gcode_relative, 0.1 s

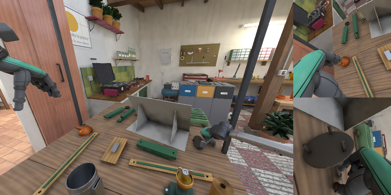R 684 -354 15, 16 -47 -87, 94 33 0, 15, tips 15 26 124, 15 69 126, 7 44 74, -10 40 66, -21 39 60. L 467 371 364, 0 0 -100, -100 0 0, 96, tips 15 12 123, 21 -106 124, 4 -106 125, -13 -107 122, -28 -104 102. Base. Head 3 9. Camera 175 5 473, 95 5 -32, 5 -100 -1

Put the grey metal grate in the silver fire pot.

T1 G91 G1 X0.0 Y0.0 Z0.0 A0.0 B0.0 C0.0 S12.3
T1 M100 (thumb) -0.2 2.6 -0.1
T1 M100 (index) 0.8 -2.9 0.0
